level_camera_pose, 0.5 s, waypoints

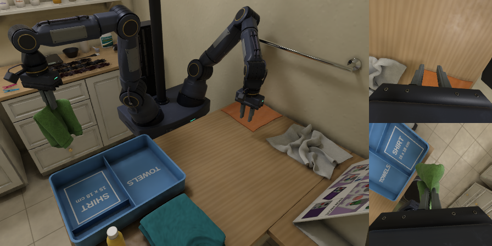R -453 439 676, 0 100 0, -98 0 20, 4. L 272 620 854, 0 100 0, -73 0 69, 30. Base. Camera 733, 0 61 79, 100 0 0
R387610419500600500402500520004 L568655463500600500427500569030 B500500500

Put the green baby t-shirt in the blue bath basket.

R383620425500600500417500556002
